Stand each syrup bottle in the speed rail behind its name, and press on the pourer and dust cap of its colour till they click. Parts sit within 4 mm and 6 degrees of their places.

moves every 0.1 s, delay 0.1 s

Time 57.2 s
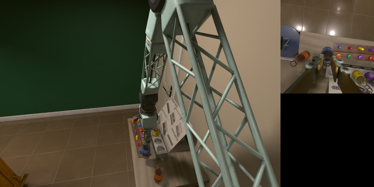C532 R512679399500600499483501599026e524487354

R530492541
R530492541
R530492542
R529493540
R525503534
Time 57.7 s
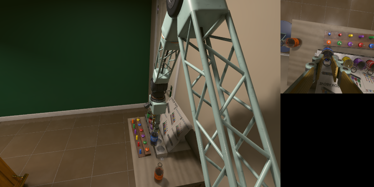C532 R528674421500600498483502599026e536490360

R519512527
R511519516
R505520506
R501512501
R499503499
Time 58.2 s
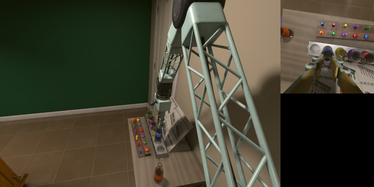C532 R537681434500600500483500599026e542498368

hold
hold
hold
hold
R500506500
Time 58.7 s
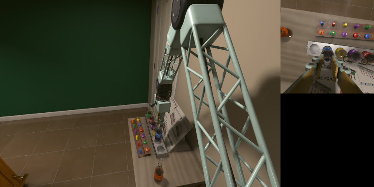C532 R537682433500600500483500599026e541499369

R500513500499500500500
R500519500
R500520500
R500522500
R500522500
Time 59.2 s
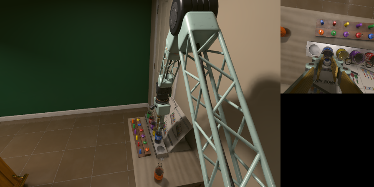C532 R537690434500600499483501599026e541504374

R500517499
R500511500
hold
R500501500
hold
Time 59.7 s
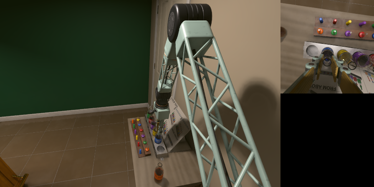C532 R537698434500600499483501599026e541510378

hold
hold
R500500500500500500524
hold
hold
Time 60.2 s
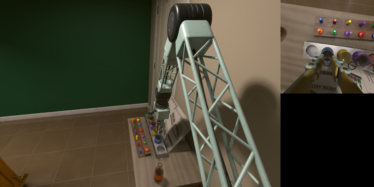C532 R537698434501600500483501599027e541510378

hold
hold
hold
hold
hold
R500485500
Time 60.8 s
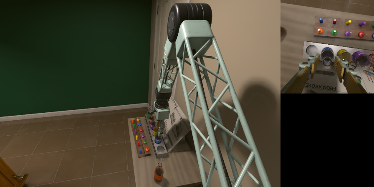C532 R537698434501600500483501599050e541510378

R500469499
R499454497
R499450494
R498450485
R498454474
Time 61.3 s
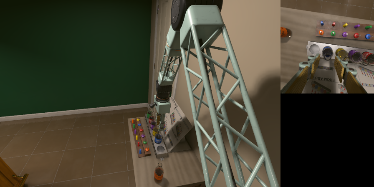C532 R536681432501600501483500599050e541497368

R496467463
R495483453
R495500448
R495511446
R495518447
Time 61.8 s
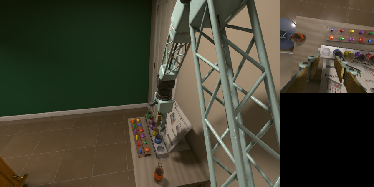C532 R534667412501600502483499599050e540481351

R495521448
R495523449498500501500
R495523449
R495522449
R495521451
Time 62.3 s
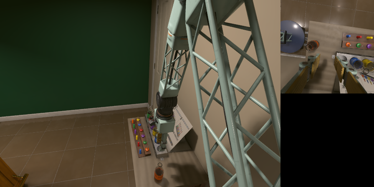C532 R532678383500600501483499599050e536480349

R496517461
R498512472
R499506485
hold
hold
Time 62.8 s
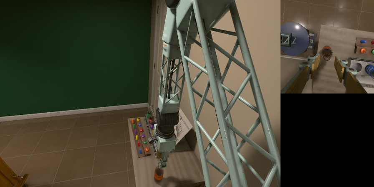C532 R530686365500600501483499599050e532484353

hold
R500511501
R501522501
R500526501
R500522500
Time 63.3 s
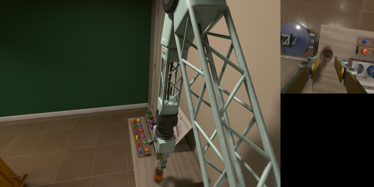C532 R530691365500600500483500599050e531489358

R500516499
R500511501501500500460
R500505500501500500460
R500502500500500500460
R500501500500500500460
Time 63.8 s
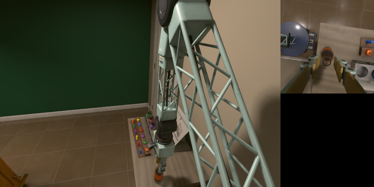C532 R530699365500600500483500599040e530496365

R500500500
hold
hold
hold
hold
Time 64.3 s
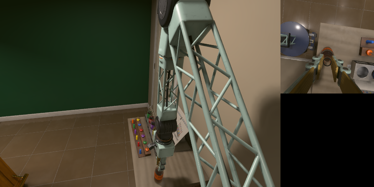C532 R530699365500600500483500599026e530496366

R500489501
R500476502
R502465508
R504462518
R506470530
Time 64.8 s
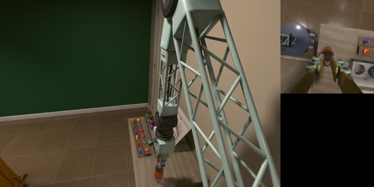C532 R531690367500600500483500599026e532488358

R507481539
R509493546
R510498548
R510501549
R511501548
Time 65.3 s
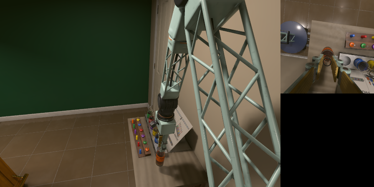C532 R534681387500600497483503599026e539484354

R510500547
R509500545
R507501536
R505500524
R503499512
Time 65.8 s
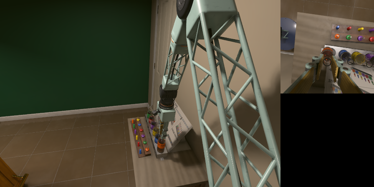C532 R539682411500600497483503599026e543491362

hold
hold
hold
R499506500499500500500
R499514501498500500500
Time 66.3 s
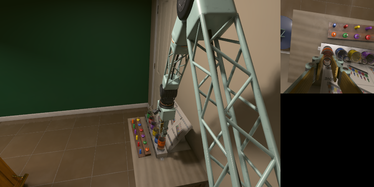C532 R540682414500600500483500599026e543492362

R500519501
R500520500
R500521499
R500522499
R500517500
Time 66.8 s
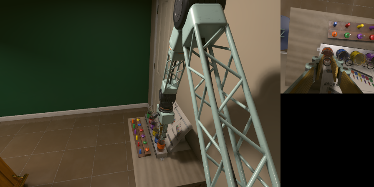C532 R540692415500600499483501599026e543499370

R500511500
hold
hold
R500501499
hold
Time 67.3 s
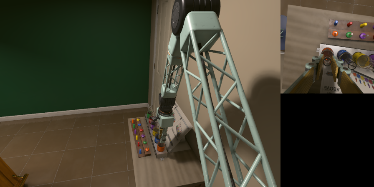C532 R540698415500600499483501599026e543503373

hold
hold
R500501500500500500523
R500500500
hold
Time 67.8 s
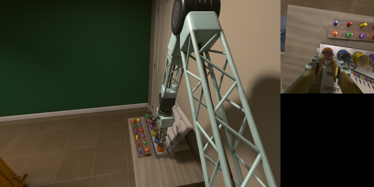C532 R540698415500600499483501599028e543503373

hold
hold
hold
hold
hold
